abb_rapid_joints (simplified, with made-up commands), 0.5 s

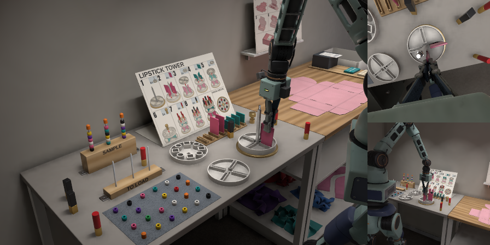R joints 29 36 -18 118 29 26 -46, 350 -296 843, 6 -1 -100, -40 -92 -1, 3. Torso joints 370. Base. Camera 148 854 1408, 38 -82 -43, -91 -41 -3
MoveAbsJ [28.8,36.3,-18.0,118.5,29.1,26.4,-45.8], v10, fine, tool0;
g_MoveTo 2.9;
Set_torso [369.6];
Set_base [0.0,0.0,0.0];

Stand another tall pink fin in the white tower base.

MoveAbsJ [25.7,39.7,-20.5,114.5,26.8,30.6,-41.7], v40, fine, tool0;
g_MoveTo 0.0;
